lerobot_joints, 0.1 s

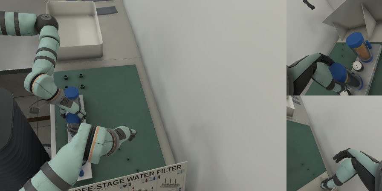R joints 82 79 -61 96 116 -75 32, 536 -280 361, 0 0 -100, 89 46 0, 66, tips 13 0 105, 18 79 105, 3 78 105. L joints 81 26 -76 111 74 -99 113, 400 -72 188, -1 -1 -100, -93 37 0, 59, tips 13 -3 105, 17 -74 105, 4 -75 105. Torso joints 339. Base. Camera 462 -525 985, 25 53 -81, 96 -24 14
{"right_j1.pos": 81.6, "right_j2.pos": 78.7, "right_j3.pos": -60.7, "right_j4.pos": 95.5, "right_j5.pos": 115.9, "right_j6.pos": -75.3, "right_j7.pos": 31.7, "right_grip.pos": 82, "right_thumb_x.pos": 12.5, "right_thumb_y.pos": -0.1, "right_thumb_z.pos": 104.5, "right_index_x.pos": 17.9, "right_index_y.pos": 79.0, "right_index_z.pos": 105.4, "right_middle_x.pos": 3.4, "right_middle_y.pos": 78.4, "right_middle_z.pos": 105.2, "left_j1.pos": 80.7, "left_j2.pos": 25.5, "left_j3.pos": -75.6, "left_j4.pos": 111.4, "left_j5.pos": 74.3, "left_j6.pos": -99.2, "left_j7.pos": 112.8, "left_grip.pos": 73, "left_thumb_x.pos": 12.5, "left_thumb_y.pos": -3.0, "left_thumb_z.pos": 104.6, "left_index_x.pos": 17.5, "left_index_y.pos": -74.4, "left_index_z.pos": 105.4, "left_middle_x.pos": 3.6, "left_middle_y.pos": -74.7, "left_middle_z.pos": 105.3, "t1.pos": 338.9, "forward.pos": 0.0, "left.pos": 0.0, "turn_left.pos": 0.0}

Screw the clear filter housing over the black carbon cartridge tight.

{"right_j1.pos": 81.6, "right_j2.pos": 78.6, "right_j3.pos": -60.7, "right_j4.pos": 95.6, "right_j5.pos": 115.9, "right_j6.pos": -75.3, "right_j7.pos": 31.8, "right_grip.pos": 83, "right_thumb_x.pos": 12.6, "right_thumb_y.pos": -0.9, "right_thumb_z.pos": 104.4, "right_index_x.pos": 17.9, "right_index_y.pos": 79.2, "right_index_z.pos": 105.3, "right_middle_x.pos": 3.3, "right_middle_y.pos": 79.0, "right_middle_z.pos": 105.2, "left_j1.pos": 86.5, "left_j2.pos": 19.6, "left_j3.pos": -79.5, "left_j4.pos": 106.8, "left_j5.pos": 85.9, "left_j6.pos": -115.6, "left_j7.pos": 143.1, "left_grip.pos": 63, "left_thumb_x.pos": 12.6, "left_thumb_y.pos": -7.3, "left_thumb_z.pos": 104.6, "left_index_x.pos": 17.5, "left_index_y.pos": -69.6, "left_index_z.pos": 105.4, "left_middle_x.pos": 3.6, "left_middle_y.pos": -69.9, "left_middle_z.pos": 105.3, "t1.pos": 338.9, "forward.pos": 0.0, "left.pos": -0.1, "turn_left.pos": 0.0}
